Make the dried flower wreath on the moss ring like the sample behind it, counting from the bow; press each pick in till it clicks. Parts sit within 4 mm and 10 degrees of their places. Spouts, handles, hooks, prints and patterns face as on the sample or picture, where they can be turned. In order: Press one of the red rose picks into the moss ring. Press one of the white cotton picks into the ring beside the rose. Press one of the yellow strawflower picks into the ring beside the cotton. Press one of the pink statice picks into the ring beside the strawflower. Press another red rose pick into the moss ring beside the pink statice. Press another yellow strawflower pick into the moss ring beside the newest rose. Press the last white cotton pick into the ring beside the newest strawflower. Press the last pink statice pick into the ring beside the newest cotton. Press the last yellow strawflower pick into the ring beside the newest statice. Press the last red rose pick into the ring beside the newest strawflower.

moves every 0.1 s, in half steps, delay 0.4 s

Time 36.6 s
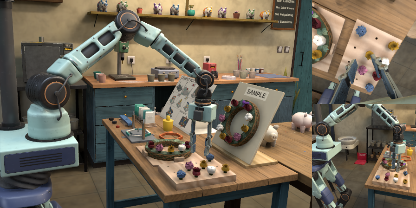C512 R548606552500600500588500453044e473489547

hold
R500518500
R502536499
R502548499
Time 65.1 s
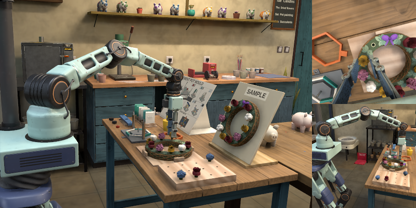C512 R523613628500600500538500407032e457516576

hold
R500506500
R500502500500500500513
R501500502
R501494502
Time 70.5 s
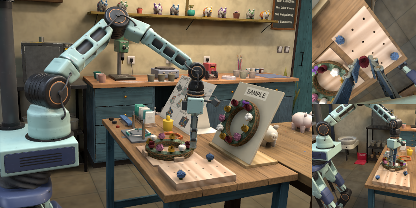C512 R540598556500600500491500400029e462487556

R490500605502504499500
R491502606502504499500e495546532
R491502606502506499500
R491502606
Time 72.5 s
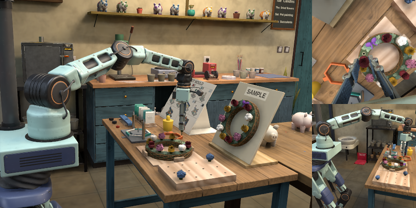C512 R535603623500600500481500402029e464518573

R500524500
R500522500
R500520500
hold
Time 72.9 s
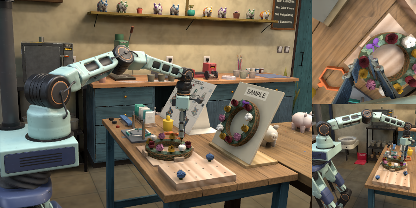C512 R535610623500600500481500402029e465522573

hold
R500508500
R500502500500500500512
hold
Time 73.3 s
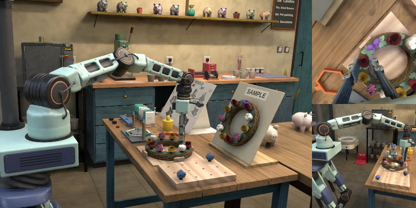C512 R535615623500600500481500402029e465524574

R500496500
R500476500
R498454501500500500539
R497428499e486466497
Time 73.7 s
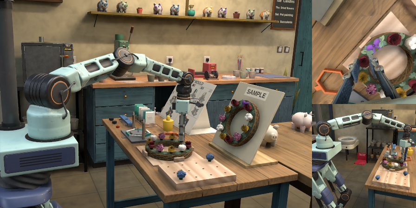C512 R535615623500600500481500402031e465524574

R491412497
R475406491
R457412483
R445420479
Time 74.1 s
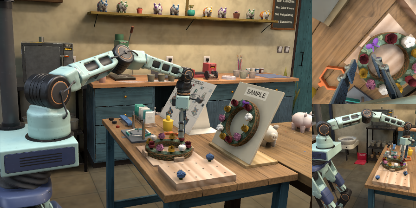C512 R535608623500600500481500402053e465521573

R442428478
R452444482
R466460484e463468495
R483480492e481488501
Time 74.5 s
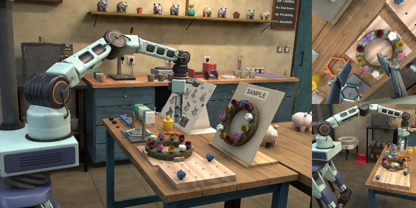C512 R528589620500600501481501402080e457507573

hold
R500502500
hold
hold
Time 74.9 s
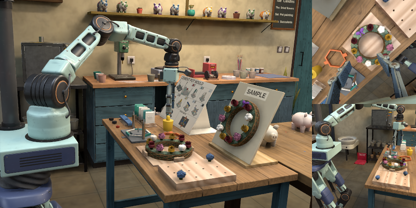C512 R519577616500600501481501402080e445494571

hold
hold
hold
hold
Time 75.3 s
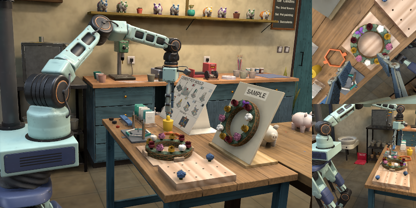C512 R519577616500600500481500402080e445493571

hold
hold
hold
hold
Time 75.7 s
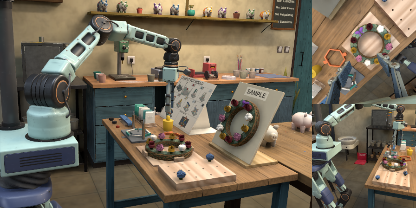C512 R519577616500600500481500402080e445493571

hold
hold
hold
hold
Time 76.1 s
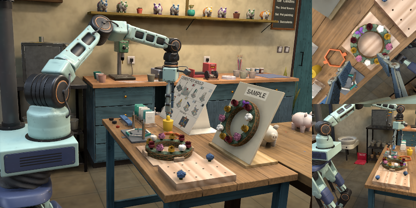C512 R519577616500600500481500402080e445493571

done
